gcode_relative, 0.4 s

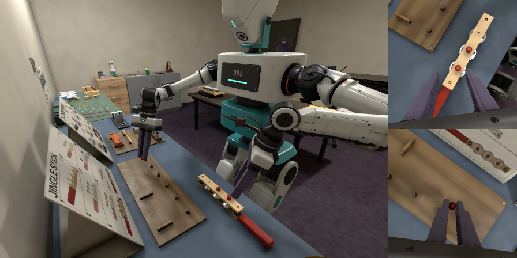R 520 -164 859, 30 15 -94, 47 -88 1, 14. L 359 231 886, 22 -28 -93, -78 -62 0, 50. Base. Camera 716 539 1283, -50 -76 -40, -83 56 -1

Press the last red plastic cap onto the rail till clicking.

T1 G91 G1 X-52.3 Y76.3 Z0.5 A-0.2 B0.0 C7.3 S0.2
T2 G91 G1 X0.1 Y55.4 Z49.5
